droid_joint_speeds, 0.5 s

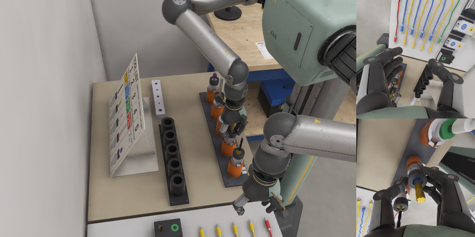R joints 90 -1 -112 118 -69 -5 6, 287 31 1000, -8 -2 -100, -93 -35 8, 35, tips 0 -23 144, 23 18 145, 0 29 147, -23 17 144. L joints 126 71 -128 122 -82 8 -42, 417 385 1135, -1 0 -100, 100 0 -1, 56, tips 0 38 145, 23 -36 146, 0 -36 147, -23 -36 146. Torso joints 904. Base. Camera 760 699 1951, -24 -62 -74, -94 35 1

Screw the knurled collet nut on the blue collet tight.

[-0.17, 0.17, 0.11, 0.08, -0.08, -0.21, 1.80, 0.84, 0.000, 0.000, 0.000, 0.000, 0.000, 0.000, 0.000, 0.000, 0.000, 0.000, 0.000, 0.000, -0.02, 0.00, -0.01, 0.00, 0.02, -0.02, -0.01, 0.56, 0.000, 0.000, 0.000, 0.000, 0.000, 0.000, 0.000, 0.000, 0.000, 0.000, 0.000, 0.000, 0.008, 0.000, 0.000, 0.000]
